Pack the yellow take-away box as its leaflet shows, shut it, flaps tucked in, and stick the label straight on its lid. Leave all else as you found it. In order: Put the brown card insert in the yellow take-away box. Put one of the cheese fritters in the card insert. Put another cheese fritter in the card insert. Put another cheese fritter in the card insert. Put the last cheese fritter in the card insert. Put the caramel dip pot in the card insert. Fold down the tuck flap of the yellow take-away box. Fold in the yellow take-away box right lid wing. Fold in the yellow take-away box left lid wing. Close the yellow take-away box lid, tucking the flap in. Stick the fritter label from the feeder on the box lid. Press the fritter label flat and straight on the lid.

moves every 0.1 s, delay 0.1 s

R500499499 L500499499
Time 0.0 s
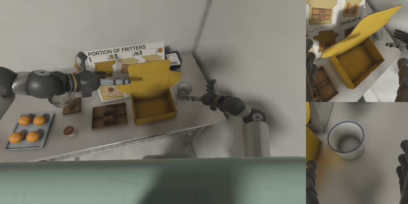C559 R559658358470565570593505535126t500425645i523574647m500574647r477574647e580635236 L456609343560558555580461455126t500576645i523426647m500426647r477426647e364599258

R500497499 L500497499
R500490499e500491501 L501490499e500491501
R501482499e500482501 L501482498e501483500
R501475499e501478502 L500475498e500477502
R500474499e502480503 L501475498e499478504
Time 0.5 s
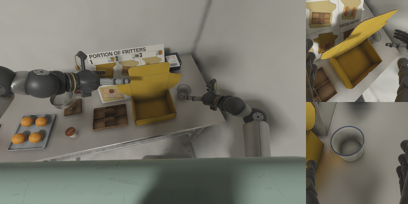C559 R559657358470565570593505535126t500425645i523574647m500574647r477574647e581635236 L456608343560558555580461455126t500576645i523426647m500426647r477426647e364598259

R500476499e501480502 L501476499e500479503
R501480499e500480501 L500479500e501480501
R501481499e500480500 L500480499e501481500
R500484499e498480499 L500484499e501483497
R500490499e497486498 L500491499e502489496
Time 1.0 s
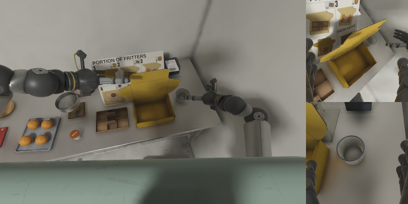C559 R559657358470565570593505535126t500425645i523574647m500574647r477574647e581636236 L456608343560558555580461455126t500576645i523426647m500426647r477426647e364599260

hold
R500500499
L501499499
hold
hold
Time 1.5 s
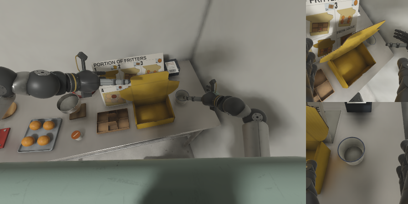C559 R559659358470565570593505535126t500425645i523574647m500574647r477574647e580635236 L456609343560558555580461455126t500576645i523426647m500426647r477426647e364599258

B495504499
B486513496
B475523493
B466531490
B460536489
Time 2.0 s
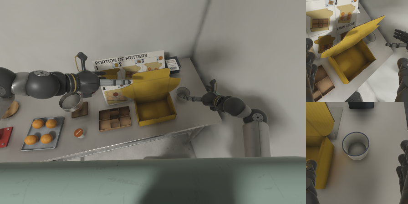C559 R558659356470565569593505535126t500425645i523574647m500574647r477574647e578635233 L455609342560558555580461455126t500576645i523426647m500426647r477426647e362598256

B458538488
B458538488
B463534489
B472525492
B482516495
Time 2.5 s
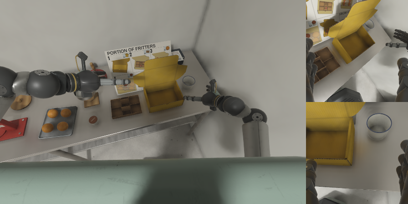C558 R560658358471565570593504535126t500425645i523574647m500574647r477574647e581635238 L456609344560558555580460455126t500576645i523426647m500426647r477426647e366599260

B493507498
hold
hold
hold
hold
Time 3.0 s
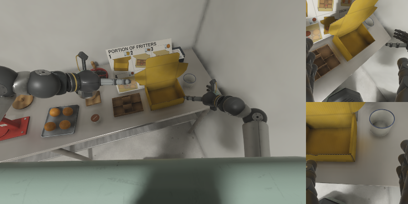C559 R559659357470566569593505535126t500425645i523574647m500574647r477574647e579635235 L456609343560558555580461455126t500576645i523426647m500426647r477426647e364599258

hold
hold
hold
hold
hold
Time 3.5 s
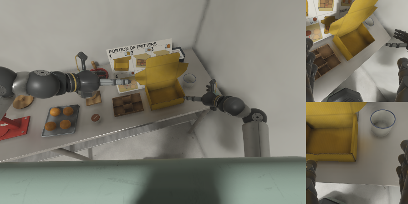C559 R559658358470565570593505535126t500425645i523574647m500574647r477574647e580635236 L456609343560558555580461455126t500576645i523426647m500426647r477426647e364599259

hold
hold
L500500499499499499500
L500501500497497498500
L499501501496496496500
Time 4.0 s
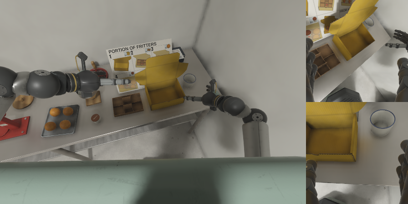C559 R559658358470565570593505535126t500425645i523574647m500574647r477574647e580635236 L456610344560558555580458457126t500576645i523426647m500426647r477426647e365599259

L499501502495495495500
L499503502493494494500
L499504503491493493500
L498504504490491492500
L498504505489490491500
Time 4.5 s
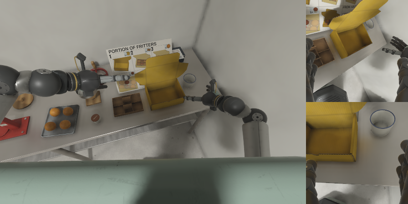C559 R559658358470565570593505535126t500425645i523574647m500574647r477574647e580635236 L455611345560559554579445472126t500576645i523426647m500426647r477426647e365600259

L498505505488489490500
L498506505486488489500e501500504
L498507505485487488500e502500505
L498508506484485487500e503502505
L498509507483484487500e504503505
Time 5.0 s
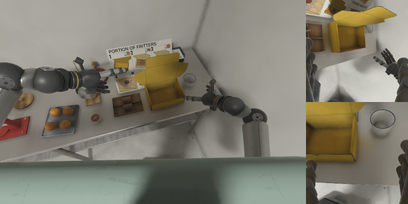C559 R559658358470565570593505535126t500425645i523574647m500574647r477574647e580635236 L454615349560561552568427506126t500576645i523426647m500426647r477426647e366600261

L498509507481483486500e504503506
L497510507480482485500e504503506
L497511507479481484500e504503506
L498511507479480484500e504503506
L498512507478479484500e505503507
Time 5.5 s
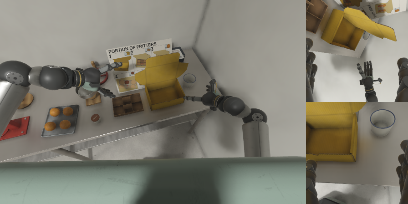C559 R559658357470565570593505535126t500425645i523574647m500574647r477574647e580635236 L452622354561563548530425559126t500576645i523426647m500426647r477426647e368602264

L498513507477479484500e505503507
L498513507475478484500e505503508
L498513507475477484500e505503508
L499514506475476483500e505503507
L499514506475476484500e505503507
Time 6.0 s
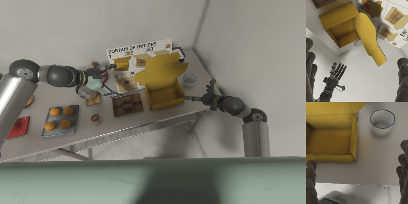C559 R559658357470565570593505535126t500425645i523574647m500574647r477574647e580635236 L451629358561566544485456588126t500576645i523426647m500426647r477426647e371604267

L499515506474476484500e506503508
L499516506473475484500e506503508
L499516505473475485500e505502508
L499515505473474485500e505502508
L500516504473474485500e506503508
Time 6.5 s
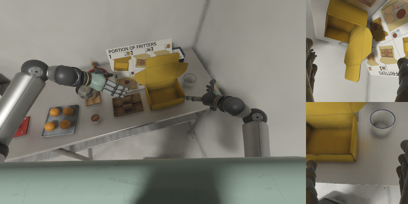C559 R559658357470565570593505535126t500425645i523574647m500574647r477574647e580635236 L451638361562569538438512578126t500576645i523426647m500426647r477426647e373605270

L500515503473475486500e506502508
L500516503473474487500e506502509
L500516503473474487500e506502508
L500515502474475488500e506502508
L500514502474475489500e506501508
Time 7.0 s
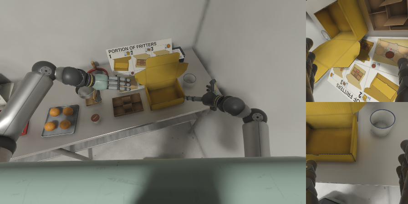C559 R559658357470565570593505535126t500425645i523574647m500574647r477574647e580635235 L451647364563571532422559522126t500576645i523426647m500426647r477426647e376607274

L500515502475475490500e506501508
L500515502475475490500e506501508
L500514501476476490500e506501508
L501513500477478491500e506501507
L501512500477478492500e506501508
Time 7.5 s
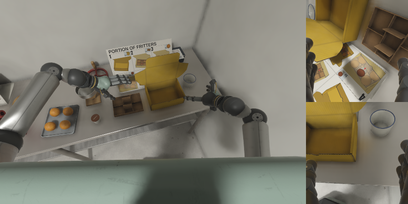C559 R559659357470565570593505535126t500425645i523574647m500574647r477574647e580635235 L451656365563573526440567457126t500576645i523426647m500426647r477426647e379607277

L500512500478478493500e505501508
L500511499480480494500e505500507
L500511499480480494500e505500506
L500510499482481495500e504500506
L500509499483483496500e504500506
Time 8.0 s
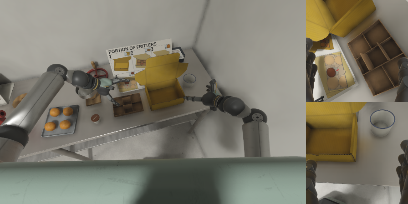C559 R559659357470565570593505535126t500425645i523574647m500574647r477574647e580635235 L451663365563575521473546415126t500576645i523426647m500426647r477426647e382608281

L500508499484484496500e505500506
L501507499485485496500e504500505
L501506499487487497500e504500505
L500506499489488498500e504501504
L500505499490489498500e503500504
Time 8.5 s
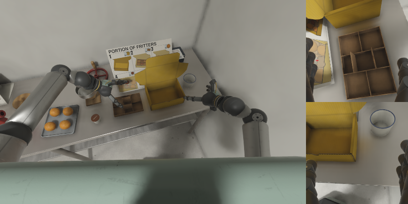C559 R559658357470565570593505535126t500425645i523574647m500574647r477574647e580635235 L451668365563576517504519402126t500576645i523426647m500426647r477426647e384608283

L500504498491491498500e502499504
L500503499493493498500e502499504
L500503499494494499500
L500502499496495499500
L500501499497497500500
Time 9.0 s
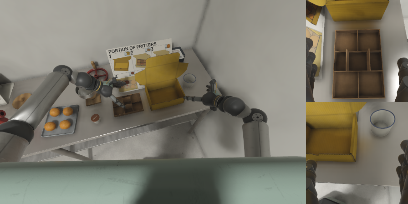C559 R559658357470565570593505535126t500425645i523574647m500574647r477574647e580635235 L451670365563576515518505402126t500576645i523426647m500426647r477426647e385608284

L500500498498498500500
hold
hold
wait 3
L500498498
hold
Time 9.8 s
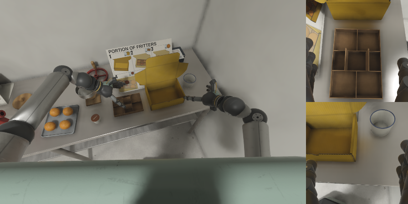C559 R559658357470565570593505535126t500425645i523574647m500574647r477574647e580635235 L451670365563577515519503402126t500576645i523426647m500426647r477426647e385608284

hold
L501504499t500499500i500501500m500501500r500501500
L502509499t500496500i500504500m500504500r500504500
L504513499t500492500i500508500m500508500r500508500
L504514500t500490500i500510500m500510500r500510500
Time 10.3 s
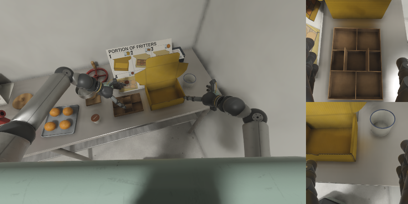C559 R559658357470565570593505535126t500425645i523574647m500574647r477574647e580635235 L451673365563577515519503402126t500573645i523429647m500429647r477429647e385609284

L504515499t500489500i500510500m500510500r500510500
L503514499t500491500i500510500m500510500r500510500
L502513500t500493500i500511500m500511500r500511500
L502512500t500494500i500511500m500511500r500511500
L502511499t500494500i500504500m500504500r500504500
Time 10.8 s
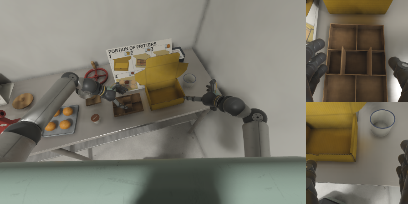C559 R559658357470565570593505535126t500425645i523574647m500574647r477574647e580635235 L453681365563577514519503402097t500560646i523445647m500445647r477445647e389611285

L501510499t500493500i500504500m500504500r500504500
L500509499t500492499i500503500m500503500r500503500
L500509499t500499500
L501508499t500489500i500509500m500509500r500509500
L500508499t500501500i500501500m500501500r500501500
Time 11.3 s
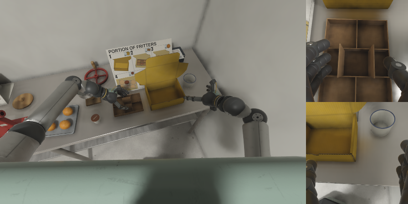C559 R559658357470565570593505535126t500425645i523574647m500574647r477574647e580635235 L453688365563577515519503402082t500552646i523452647m500452647r477452647e391612285

L500506499t500498500
L500504499t500500499
L500502499
hold
hold
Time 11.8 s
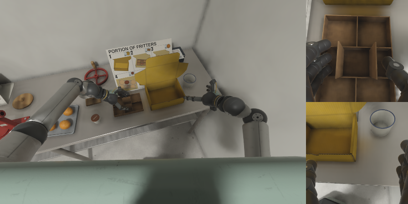C559 R559658357470565570593505535126t500425645i523574647m500574647r477574647e580635235 L453690365563577515519503402079t500549645i523452647m500452647r477452647e392613286

hold
Lt500496500i500503500m500503500r500503500
Lt500494500i500504500m500504500r500504500
Lt500495500i500504500m500504500r500504500
Li500505500m500505500r500505500
Lt500498500i500505500m500505500r500505500
Lt500496500i500505500m500505500r500505500
Lt500495500i500505500m500505500r500505500
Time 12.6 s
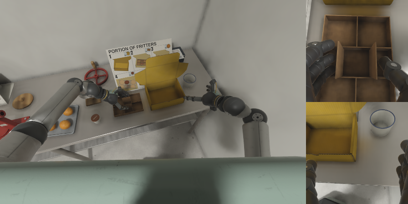C559 R559658357470565570593505535126t500425645i523574647m500574647r477574647e580635235 L453690365562577515519503402068t500544645i523459647m500459647r477459647e392613286

Lt500495500i500505500m500505500r500505500
Lt500495500i500505500m500505500r500505500
Lt500495500i500505500m500505500r500505500
Lt500495500i500505500m500505500r500505500
Lt500501500i500500499m500505500r500505500
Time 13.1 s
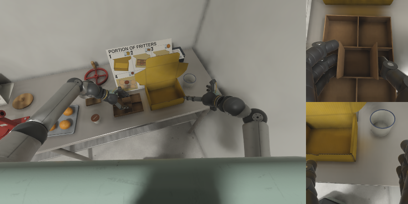C559 R559658357470565570593505535126t500425645i523574647m500574647r477574647e580635235 L453690365562577515519503402056t500538645i523464647m500465647r477465647e392613286

Lt500501500m500500499r500505500
Lt500495499i500503499m500502499r500502499
Lt500488498i500506499m500504499r500503499
Lt500483497i500508499m500507499r500504498
L500492499t500485498r500506499
L500478499m500508499r500507499
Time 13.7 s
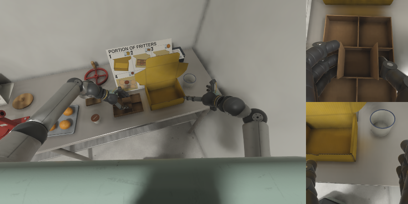C559 R559658357470565570593505535126t500425645i523574647m500574647r477574647e580635235 L453690365562577515519503402054t500538645i523465646m500466646r477467646e392613286

L501462499
L503448498
L512451497
L527466498
L540480500
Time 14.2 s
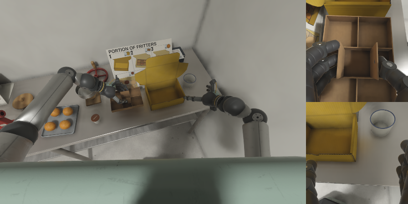C559 R559658357470565570593505535126t500425645i523574647m500574647r477574647e580635236 L457668365562577515520503402053t500537645i523465646m500466646r477467646e388610286

L549488503500500500500
L553492506
L554495507
L555497508500499499500
L554498508
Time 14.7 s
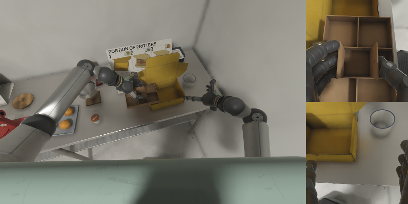C559 R559658357470565570593505535126t500425645i523574647m500574647r477574647e580635235 L484663367562577515520503402053t500537645i523465646m500466646r477467646e403613295

L555498508
L554498508501499500500
L548498506
L539498503
L526497501500499500500
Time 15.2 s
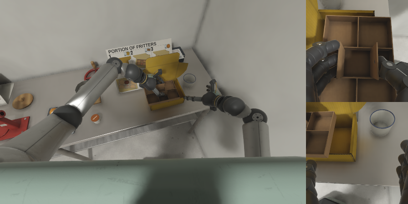C559 R559658357470565570593505535126t500425645i523574647m500574647r477574647e579635235 L511663371562577516521503402053t500537645i523465646m500466646r477467646e420613302

L509499499
hold
hold
hold
hold
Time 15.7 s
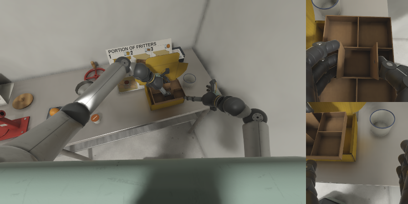C559 R559658357470565570593505535126t500425645i523574647m500574647r477574647e580635235 L518662372562577516522503402053t500537645i523465646m500466646r477467646e425612303

hold
hold
hold
L497502506
L495506513501500500500
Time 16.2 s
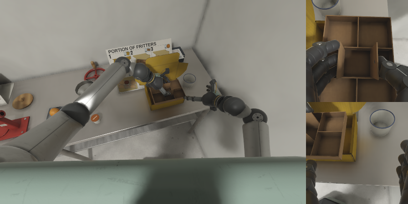C559 R559658357470565570593505535126t500425645i523574647m500574647r477574647e580635235 L518662372562577516521503402053t500537645i523465646m500466646r477467646e425612303

L494511518501499500500
L494516518
L495522512
L497528504
L498533499
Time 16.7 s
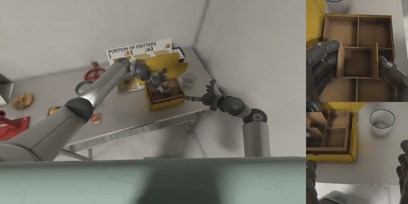C559 R559658357470565570593505535126t500425645i523574647m500574647r477574647e580635235 L515672381562577517522503403053t500537645i523465646m500466646r477467646e428609306

L499530499
L499525500
L499519500
L499513500
L498509499
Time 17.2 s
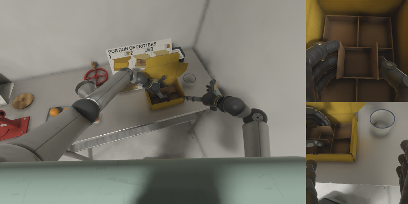C559 R559658357470565570593505535126t500425645i523574647m500574647r477574647e580635235 L515687381562577517522504403053t500537645i523465646m500466646r477467646e434610306

L499504499
hold
hold
hold
L499498498t500493499i500504500m500504500r500503500
L499497498t500501500i500501500m500501500r500501500
